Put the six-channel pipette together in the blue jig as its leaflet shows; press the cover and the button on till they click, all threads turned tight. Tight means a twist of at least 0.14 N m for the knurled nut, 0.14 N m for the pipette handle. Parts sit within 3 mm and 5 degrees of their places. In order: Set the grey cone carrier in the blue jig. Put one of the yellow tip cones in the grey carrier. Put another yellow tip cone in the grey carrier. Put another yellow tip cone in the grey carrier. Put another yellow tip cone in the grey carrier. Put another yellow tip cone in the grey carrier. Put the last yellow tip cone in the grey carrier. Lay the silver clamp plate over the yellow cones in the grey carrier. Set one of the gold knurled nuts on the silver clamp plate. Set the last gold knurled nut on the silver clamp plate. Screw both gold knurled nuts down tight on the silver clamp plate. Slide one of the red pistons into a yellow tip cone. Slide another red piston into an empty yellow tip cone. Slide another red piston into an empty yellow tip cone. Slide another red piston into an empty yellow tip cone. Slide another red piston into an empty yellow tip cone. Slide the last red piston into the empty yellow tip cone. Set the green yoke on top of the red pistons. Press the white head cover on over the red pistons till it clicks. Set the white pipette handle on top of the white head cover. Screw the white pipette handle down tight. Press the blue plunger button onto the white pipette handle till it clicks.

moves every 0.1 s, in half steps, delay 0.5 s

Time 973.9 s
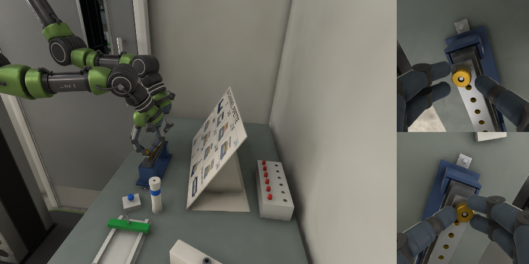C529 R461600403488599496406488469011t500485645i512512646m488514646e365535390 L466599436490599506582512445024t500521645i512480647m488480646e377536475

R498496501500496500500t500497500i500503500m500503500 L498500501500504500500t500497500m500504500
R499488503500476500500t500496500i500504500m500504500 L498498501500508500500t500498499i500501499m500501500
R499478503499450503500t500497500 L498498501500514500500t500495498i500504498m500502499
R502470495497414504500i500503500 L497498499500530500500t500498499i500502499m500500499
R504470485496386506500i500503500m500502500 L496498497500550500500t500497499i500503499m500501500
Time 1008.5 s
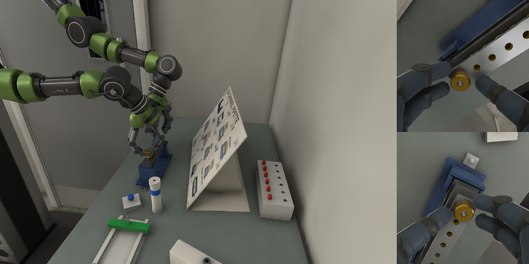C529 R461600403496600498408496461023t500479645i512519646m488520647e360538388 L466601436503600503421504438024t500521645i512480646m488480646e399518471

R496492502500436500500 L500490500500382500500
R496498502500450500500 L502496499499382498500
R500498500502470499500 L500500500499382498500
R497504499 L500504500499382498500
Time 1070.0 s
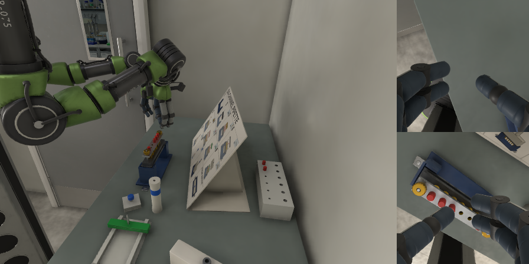C529 R475583422502600499553498415016t500483645i512517646m488516646e418548352 L452604481501599516585508448026t500522645i512479647m488479647e358548446

R656432485505518493500
R656442479503518497500
R650460472501518498500
R639480466497516501500
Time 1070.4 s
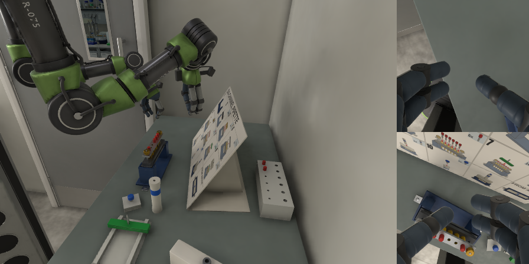C529 R500570422506600502544499410017t500482645i512517646m488516646e433548363 L452604481501599516585508448026t500522645i512479647m488479647e358548446

R621510462497512503500
R605536461496510505500
R589574457494506504500
R575604455494504506500
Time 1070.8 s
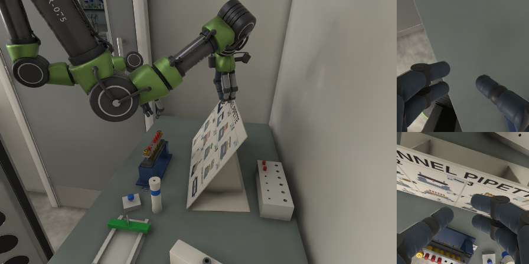C529 R526560420509600504534500406017t500482645i512517646m488516646e453543370 L452604481501599516585508448026t500522645i512479647m488479647e358548446

R559632453494502506500
R543648456494502506500
R529650461
R514644467497500501500
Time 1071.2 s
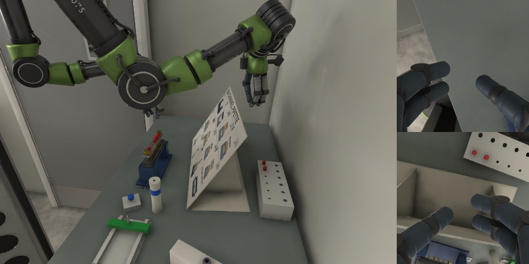C529 R547562414506600501527500404017t500482645i512517646m488516646e469535372 L452604481501599516585508448026t500522645i512479647m488479647e358548446

R505618474498500499500
R498590482
R495552490
hold
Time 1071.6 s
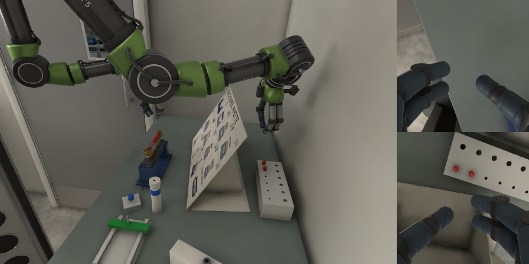C529 R557583406502600498526497403017t500482645i512517646m488516646e476531370 L452604481501599516585508448026t500522645i512479647m488479647e357548446

hold
hold
hold
hold
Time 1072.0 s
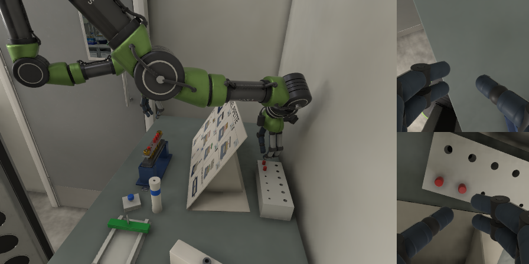C529 R559603402501600496526496403017t500482645i512517646m488516646e479529369 L452604481501599516585508448026t500522645i512479647m488479647e357548446

hold
hold
R497496503
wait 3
R496498499
hold
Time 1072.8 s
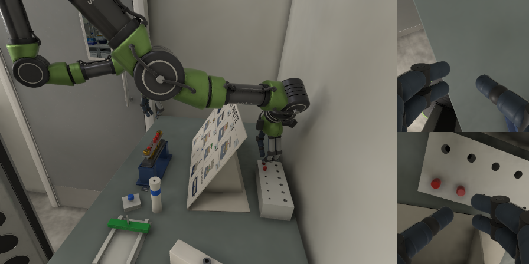C529 R559604402501600496526496403017t500482645i512517646m488516646e480529369 L452604481501599516585508448026t500522645i512479647m488479647e358548446

R496502499
R498520499
R501544498
R501558498
R501560498
R498542499
R498520499500500500500
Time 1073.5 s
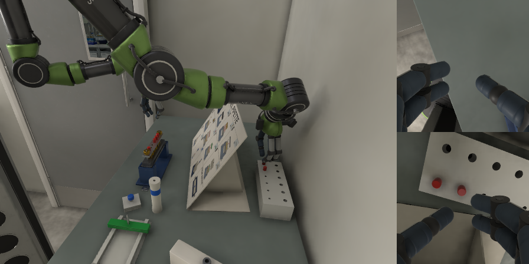C529 R559604402501600496526496403017t500482645i512517646m488516646e479529369 L452604481501599516585508448026t500522645i512479647m488479647e358548446

hold
Rt500500501m500501501
hold
hold
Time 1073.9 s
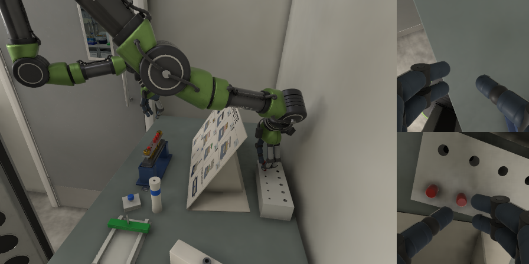C529 R559613402501600496526496403017t500482645i512517646m488516646e483526370 L452604481501599516585508448026t500522645i512479647m488479647e358548446

Rt500505500i500496500m500495500
hold
Rt500505500i500496500m500494500
R496500499t500502500i500498500m500498500
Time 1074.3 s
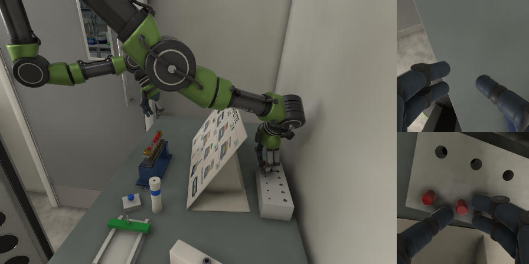C529 R559615402501600497526496403017t500482645i512517646m488516646e485524370 L452604481501599516585508448026t500522645i512479647m488479647e357548446

Rt500504499i500498500m500497499
Ri500498500m500497499
Ri500498499
Rt500503499i500498499
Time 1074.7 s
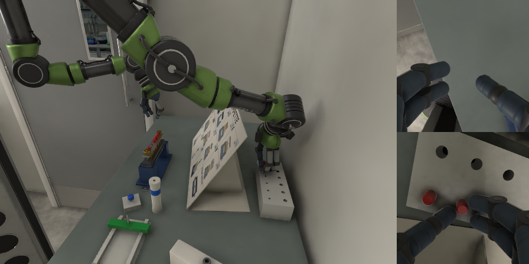C529 R559615402501600497526497403011t500485646i512514646m488513647e485524370 L452604481501599516585508448026t500522645i512479647m488479647e358548446

hold
hold
R496476499
R496450501
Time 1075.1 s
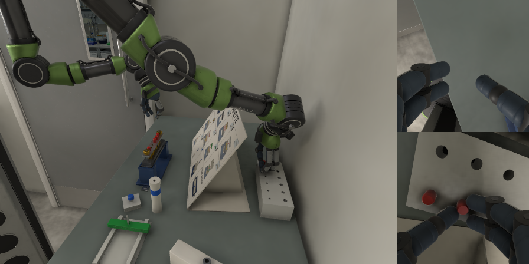C529 R559615402501600497526497403006t500488645i512512647m488510646e485524370 L452604481501599516585508448026t500522645i512479647m488479647e358548446

R493406502
R489372507503500499500
R478346514503500497500i500497500
R467332520506500496500i500497499
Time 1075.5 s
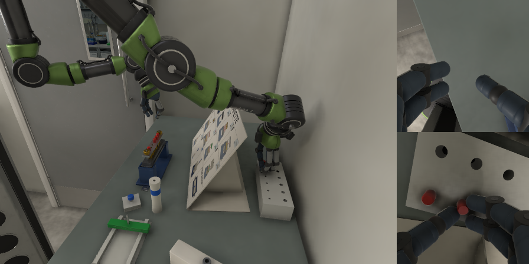C529 R559615402501600497526496403005t500488645i512512646m488509646e485524370 L452604481501599516585508448026t500522645i512479647m488479647e358548446

R455326525506502494500
R447326530509502493500
R433334534510504491500
R422346536510504489500
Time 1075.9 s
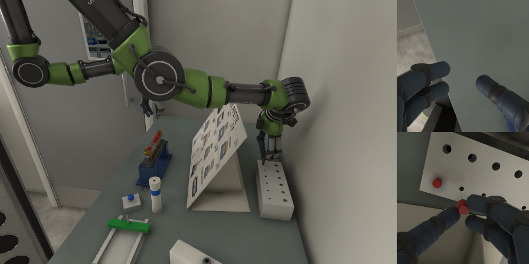C529 R558600402501600497526497403005t500489645i512512646m488509646e479529369 L453604481501599516585508448026t500522645i512479647m488479647e358548446

R409376536510504491500
R401406535507504492500
R387446532
R374480528501504498500
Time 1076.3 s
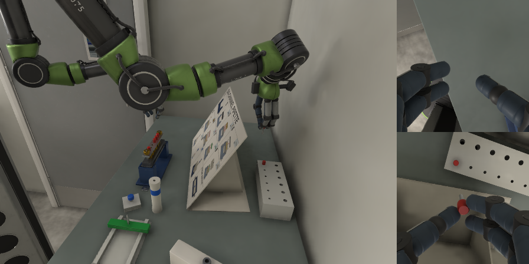C529 R552573406506600501525500403005t500489645i512512646m488509646e471535369 L452604481501599516585508448026t500522645i512479647m488479647e358548446

R359518522497502501500
R345544518496502505500
R338566513493498508500
R336578508490498509500
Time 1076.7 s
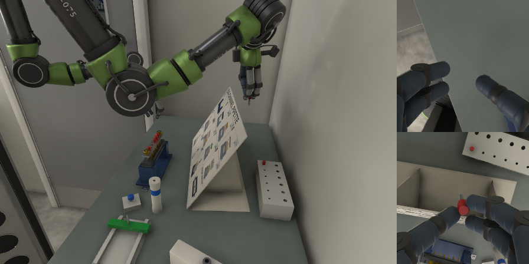C529 R538553412512599506522503403005t500489645i512512646m488509646e464539369 L452604481501599516585508448026t500522645i512479647m488479647e358548446

R339584505490496509500
R342588504490498509500
R344592502492496510500
R349594500492496510500
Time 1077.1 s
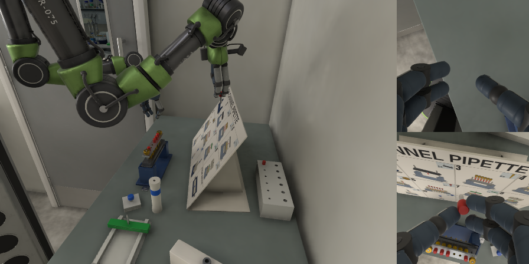C529 R515556416511599504521502402005t500489645i512512646m488509646e447545367 L452604481501599516585508448026t500522645i512479647m488479647e358548446

R360594499492496510500
R378592497
R411582498496498505500
R444570497
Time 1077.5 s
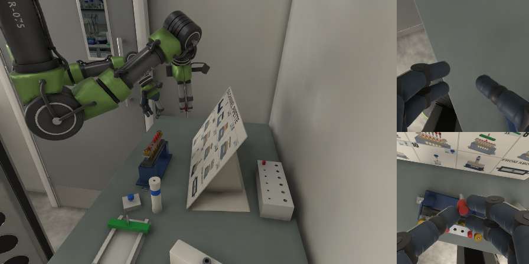C529 R488570417507600499523497403005t500489645i512512646m488509646e425548358 L452604481501599516585508448026t500522645i512479647m488479647e358548446

R475544500
hold
R496506499
hold
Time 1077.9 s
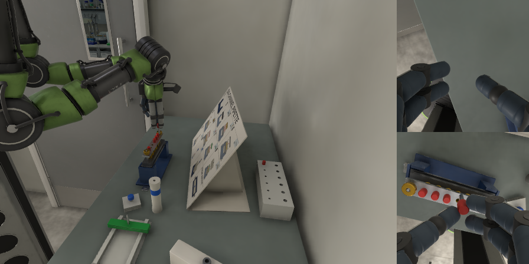C529 R466585417502600494525494403005t500489645i512512646m488509646e411546345 L452604481501599516585508448026t500522645i512479647m488479647e358548446

hold
hold
R500502500498500499500
R499504502497500497500
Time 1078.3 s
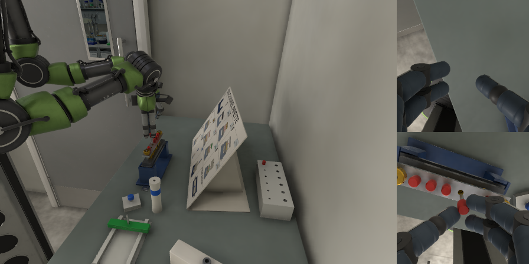C529 R461593417501600494525493403005t500489645i512512646m488509646e408545339 L452604481501599516585508448026t500522645i512479647m488479647e358548446

R499510502
R497514501
R498520499
R499526497
R499532497
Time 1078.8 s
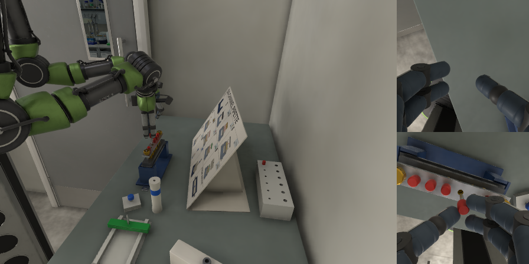C529 R461593417501600493525493403005t500489645i512512646m488509646e408545339 L452604481501599516585508448026t500522645i512479647m488479647e358548446

R498534499
R498526499
hold
hold
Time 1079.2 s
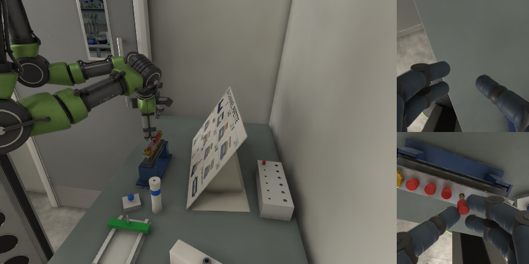C529 R461596417502600492525492404005t500489645i512512646m488509646e408545339 L452604481501599516585508448026t500522645i512479647m488479647e358548446

hold
Rt500501500
R499502497t500501500i500499500
R499500497t500499500i500501500m500501500
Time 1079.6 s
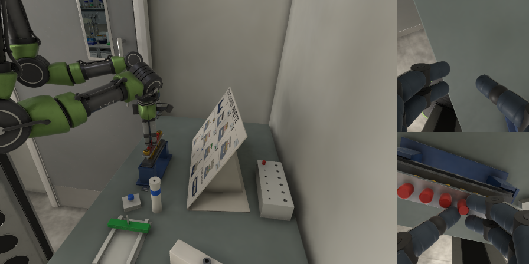C529 R461601417502600492525492404005t500489645i512512646m488509646e408545339 L452604481501599516585508448026t500522645i512479647m488479647e358548446

R499498497t500498500i500502500m500503500
R498494499t500496500i500503500m500504500
R498486499t500495500i500504500m500505500
R498468499i500503500m500505500
R501450498
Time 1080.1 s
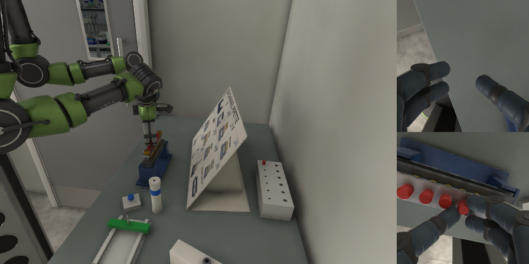C529 R461601417502600492525492404005t500489645i512512647m488509646e408545339 L452604481501599516585508448026t500522645i512479647m488479647e358548446

R515434499t500498501m500503501
R535424497
R569418497
R601418495498502499500
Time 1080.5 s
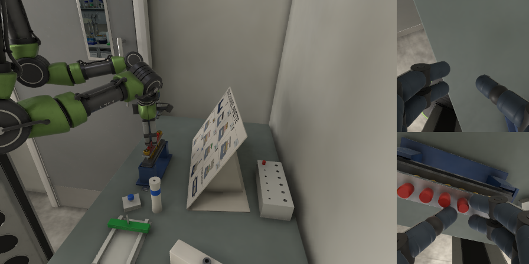C529 R461600417502600492525492404012t500485645i512516647m488513646e408545339 L452604481501599516585508448026t500522645i512479647m488479647e358548446

R631420495498504499500
R646424494498506499500
R654426495500506500500
R656426496501506498500
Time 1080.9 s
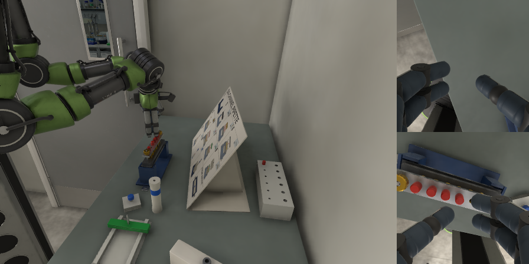C529 R464589417502600493525492404017t500482646i512517647m488517647e409546341 L452604481501599516585508448026t500522645i512479647m488479647e358548446

R656428496501506498500
R656428496503508499500
R656432496503510499500
R658438496503510497500
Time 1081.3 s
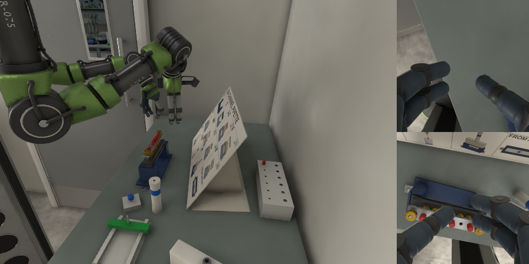C529 R486576417502600492523492403017t500482646i512517647m488517647e420548355 L452604481501599516585508448026t500522645i512479647m488479647e358548446

R653454494503510497500
R642474493505512498500
R622504490504512499500
R605534490504510499500
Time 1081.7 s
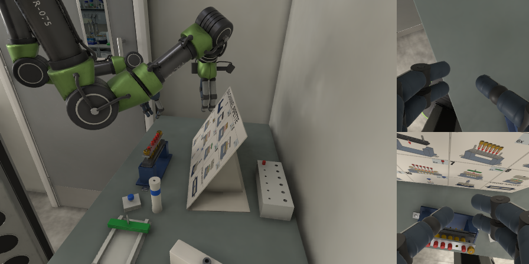C529 R512565416502600493519493402017t500482646i512517647m488517647e442546367 L452604481501599516585508448026t500522645i512479647m488479647e358548446

R589572489503508499500
R579604487503508499500
R565634485502508501500
R550652484
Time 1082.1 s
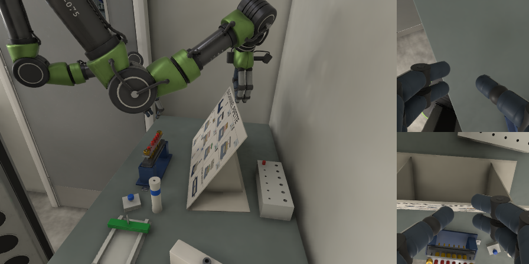C529 R537558415502600495513495401017t500482646i512517647m488517647e463538373 L452604481501599516585508448026t500522645i512479647m488479647e358548446

R535656485500504500500
R519650488
R508624490
R500594494
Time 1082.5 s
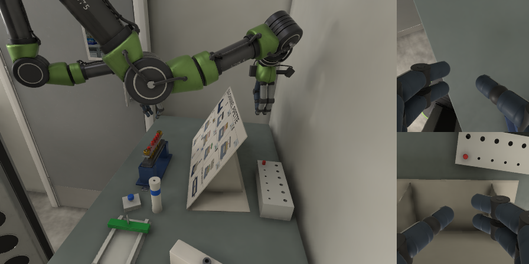C529 R553570414501600497508497400018t500482646i512517647m488517647e473533373 L452604481501599516585508448026t500522645i512479647m488479647e357548446

R497556497
hold
hold
hold
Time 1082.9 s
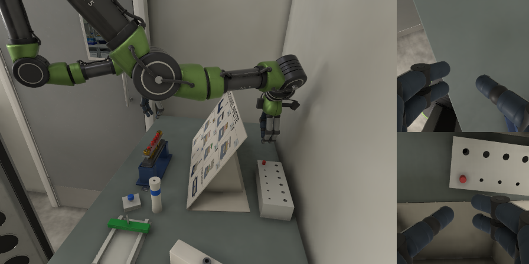C529 R560594411499600497505497400018t500482646i512517647m488517647e477530372 L453604481501599516585508448026t500522645i512479647m488479647e357548446

hold
R498520499
R501544498
R501560498
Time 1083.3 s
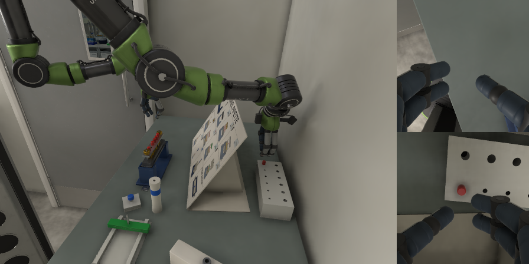C529 R560604411500600497505497400018t500482646i512517647m488517647e479529372 L452604481501599516585508448026t500522645i512479647m488479647e357548446

R501560498
R498542499
hold
hold
hold
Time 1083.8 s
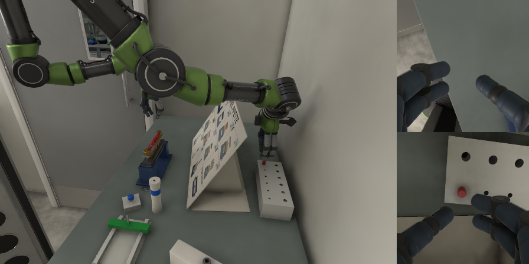C529 R560607411500600497506497400018t500482646i512517647m488517647e480528373 L452604481501599516585508448026t500522645i512479647m488479647e358548446

Rt500499500
hold
Rt500505500i500495500m500494500
R496500499498500499500
